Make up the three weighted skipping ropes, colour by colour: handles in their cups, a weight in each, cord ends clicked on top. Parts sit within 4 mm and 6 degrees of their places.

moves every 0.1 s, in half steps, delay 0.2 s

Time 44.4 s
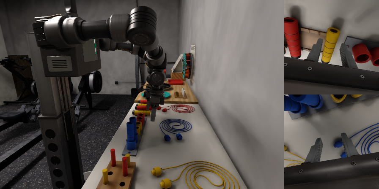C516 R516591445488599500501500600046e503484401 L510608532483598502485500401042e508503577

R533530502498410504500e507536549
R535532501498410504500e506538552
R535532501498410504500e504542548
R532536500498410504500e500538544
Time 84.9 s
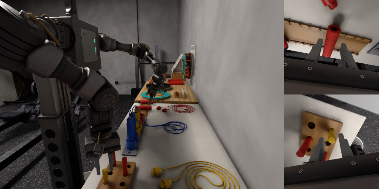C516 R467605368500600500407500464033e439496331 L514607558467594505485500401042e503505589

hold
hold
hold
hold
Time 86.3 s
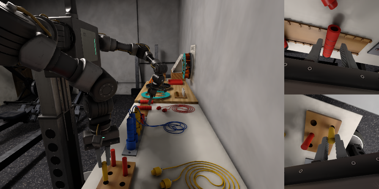C516 R467594368500600500407500464017e434491329 L514607558467594505485500401042e503505589

R559400559501498502500
R560404581501492502500e596446540
R558414598500482500500e611428554
R551428609500470500500e619420572
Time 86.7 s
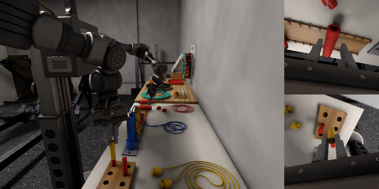C516 R478575376500600500407500463017e446483333 L514607558467594505485500401042e503505589

R546438617500460500500e616420586
R542446623500454500500e613432597
R537458626500454500500e603448605
R534464633502454499500e596458616
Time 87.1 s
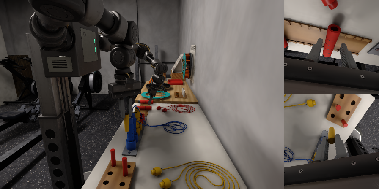C516 R488561398500600500418500443017e470467349 L514607558467594505485500401042e503505589

R530474635502456499500e586468619
R525484637502454499500e579480623
R519494639500454500500e573490633
R507512638500454500500e566504637
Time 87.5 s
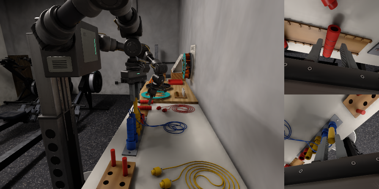C516 R495554424501600500439500421017e488460373 L514607558467594505485500401042e503505589

R498528630500456500500e555516630
R484546606502458499500e542534607
R474554575502464499500e530542582
R470550540502472499500
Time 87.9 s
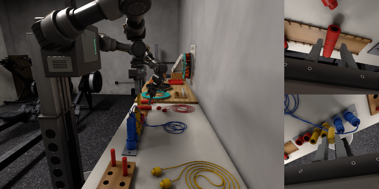C516 R496558452500600499467499405017e500463400 L514607559467594505485500401042e503505589

R477536516502482499500
R486520503
R496508500500498500500
hold
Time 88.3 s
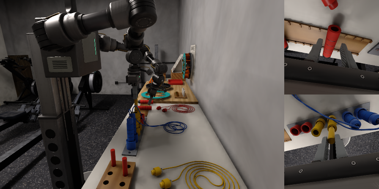C516 R491567459501600500484501401017e503470407 L514607558467594505485500401042e503505589

R500498500
hold
R499502498
R499510498499500503500
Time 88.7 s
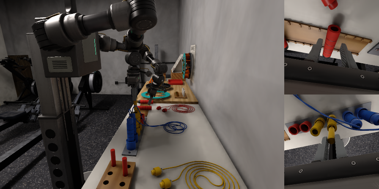C516 R491567460501600500485500401017e503470407 L514607559467594505485500401042e503505589

R497520499
R498530501
R498538501
R500544500
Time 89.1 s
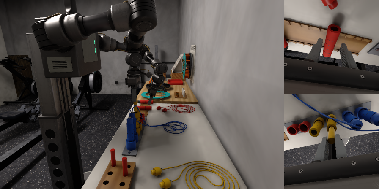C516 R491570459500600500485500401017e504474408 L514607558467594505485500401042e503505589

R499550498
R499552498
R500544500
R500532500
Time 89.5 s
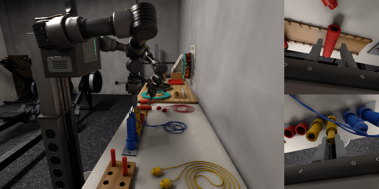C516 R491580459499600500485500401017e504482408 L514607558467594505485500401042e503505589

R500516500
hold
hold
hold
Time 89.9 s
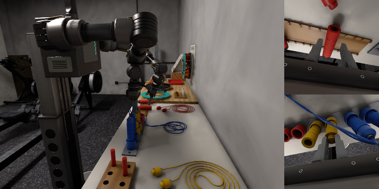C516 R491585459500600500485500401017e505486409 L514607558467594505485500401042e503505589

hold
R500500500500500500516
hold
hold
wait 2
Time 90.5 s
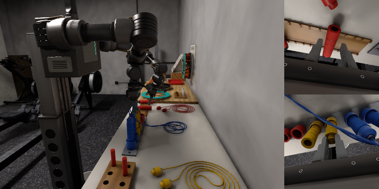C516 R491586459500600500485500401025e505486409 L514607558467594505485500401042e503505589

hold
R500496500
R500478500
R499456498500502500500
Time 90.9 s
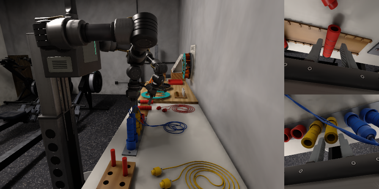C516 R491585459500600500485500401033e505486409 L514607558467594505485500401042e503505589

R504428491501516497500
R508412474501534497500e486420471
R522412442498558497500
R533430405497576495513
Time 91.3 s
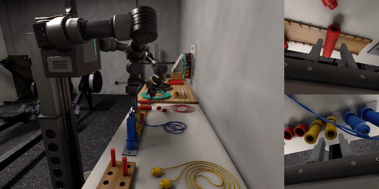C516 R491575458501600500478500402033e503475405 L514607559467594505485500401042e503505589

R542464380497586495500
R547494368495588496500
R547520365494586497500
R547534368494586497500e460522413
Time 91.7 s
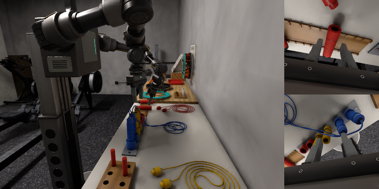C516 R498563439504600498432501427046e496467384 L514607559467594505485500401042e503505589

R544544371492586498500e462532421
R543550377492586498500e467538438
R541560378492586498500e471546450
R540566381492586498500
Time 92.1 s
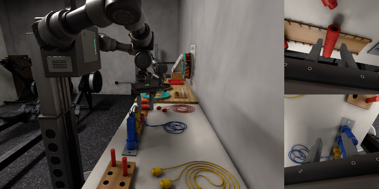C516 R507570413501600491402499478046e488474368 L514607558467594505485500401042e503505589

R538572384491586500500
R538576389492586502500
R535584395492584502500
R532590403493584504500
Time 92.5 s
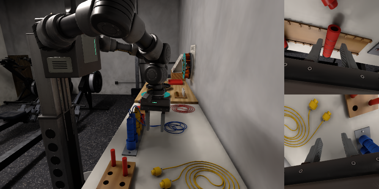C516 R515584389494599487407499538046e484484361 L514607558467594505485500401042e503505589

R525590423495578503500
R519584445497570502500
R511566471497552502500
R506546487498534501500
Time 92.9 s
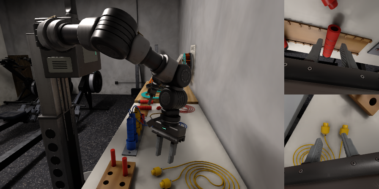C516 R520601371484598490442499582046e485499364 L514607558467594505485500401042e503505589

R503524498498516501500
hold
R501500502499500498500
hold
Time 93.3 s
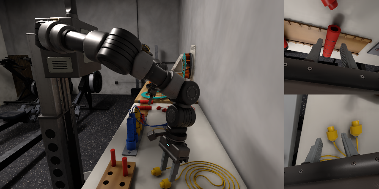C516 R521610368480598492462500592046e487505367 L514607558467594505485500401042e503505589

hold
R499500503
R499512503
R501536502
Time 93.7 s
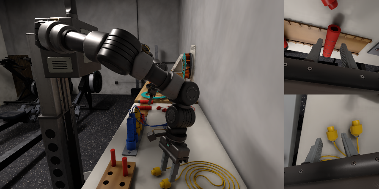C516 R521610367481598492462500592046e486504367 L514607558467594505485500401042e503505589

R500550500
R500552500
R500536500500500500460
R500518500500500500460
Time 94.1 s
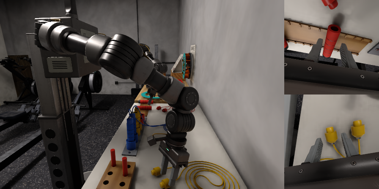C516 R521617368481598492462500592046e487511370 L514607558467594505485500401042e503505589

R498504501500500500460
R500498500500500500467
hold
R500500500
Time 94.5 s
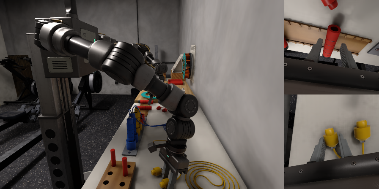C516 R521620368481598492462500592029e488513372 L514607558467594505485500401042e503505589

R500492500
R500476500
R499458510502496496500
R496444530506486490500
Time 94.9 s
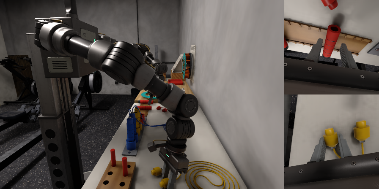C516 R521618368481598492462500592029e488511371 L514607558467594505485500401042e503505589

R495434551511474480500e463434431
R493428573518462471500e453434425
R490430591523454468500
R488432601527450466500
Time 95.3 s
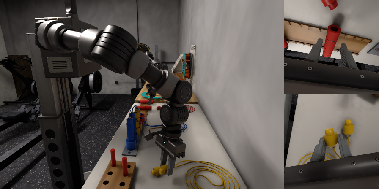C516 R521606377494600496447500585029e481499359 L514607558467594505485500401042e503505589

R488436604531452469500
R486438605534452471500
R482440607536450475500
R481440608538450478500
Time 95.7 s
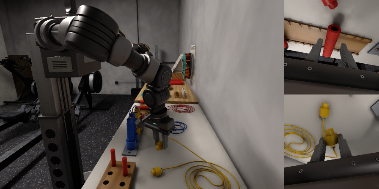C516 R518593397514597517422500563029e471494348 L514607558467594505485500401042e503505589

R478440611540450482500e479498484
R475442613542450485500e488498491
R474444612543450487500
R470446614545450490500
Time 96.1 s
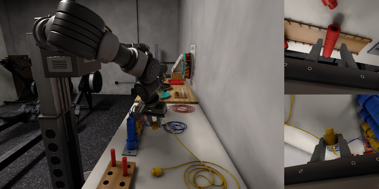C516 R514581419516587547406500533029e466493345 L514607558467594505485500401042e503505589

R467448613545450495500
R466450611543450499500
R465450612545448502500
R462454611544450505500
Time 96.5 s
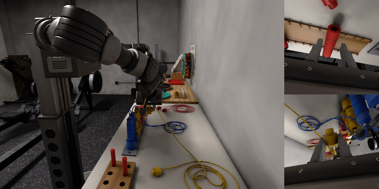C516 R508570441499568573400500499029e470496348 L514607558467594505485500401042e503505589

R459460611543452510500
R456466608542452513500e566534580
R454480597538454515500
R454498581534456515500
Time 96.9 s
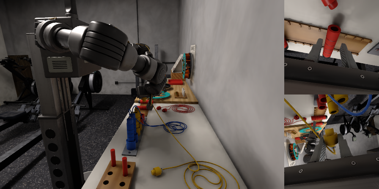C516 R500562463468544584406500465029e482502360 L514607558467594505485500401042e503505589

R461514557527464515500
R474522531519476512500
R485518511511486507500
R491510500
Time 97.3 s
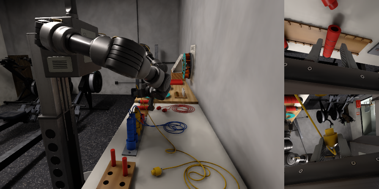C516 R493563476444523580418500443029e490511376 L514607559467594505485500401042e503505589

R497502499
hold
hold
hold
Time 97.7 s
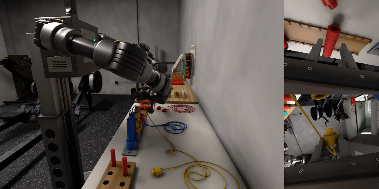C516 R492565476442521579420500441029e491512377 L514607558467594505485500401042e503505589

hold
hold
hold
hold
hold
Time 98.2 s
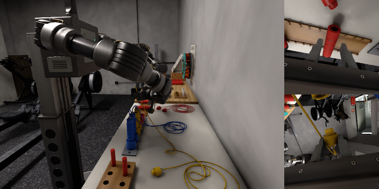C516 R492565476442521579420500441029e491512377 L514607558467594505485500401042e503505589

R500522500501500502500
R498546501504500502500
R498566501
R500568500
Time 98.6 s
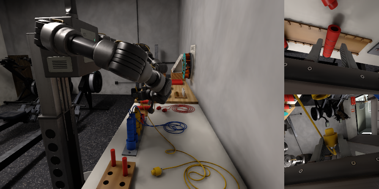C516 R492567476442520579420500440029e491515379 L514607558467594505485500401042e503505589

R500554500
R500536500
R498524501
R498520501
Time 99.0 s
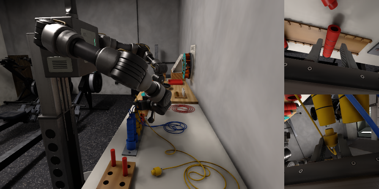C516 R492579476442519579420500441029e491520384 L514607558467594505485500401042e503505589

R499524498
R499530498
R501530497
R499532498
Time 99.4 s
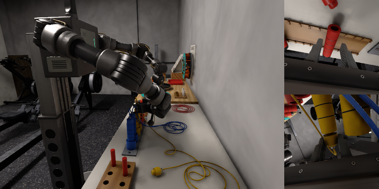C516 R492581476441517579420501440029e491522385 L514607558467594505485500401042e503505589

R499530498
hold
R501526497
hold
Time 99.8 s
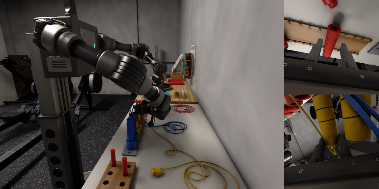C516 R492582476441516579420501440029e491523386 L514607558467594505485500401042e503505589

hold
R501514497
R501504497
R502494499494502497500
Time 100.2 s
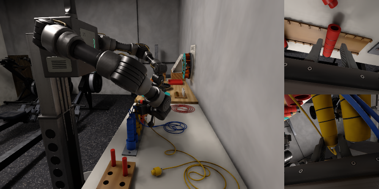C516 R492583476441517579420501440029e491523386 L514607558467594505485500401042e503505589

R502486499494500497500
R501484497
R499490498496500498500
hold
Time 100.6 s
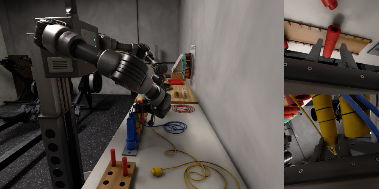C516 R492581476441520579420500440029e491521384 L514607558467594505485500401042e503505589

hold
hold
R501508497
R501516497499500498517
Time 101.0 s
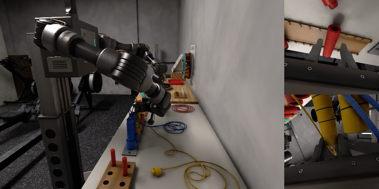C516 R492581476442520579420500441029e491520384 L514607558467594505485500401042e503505589

hold
R502506499
hold
hold
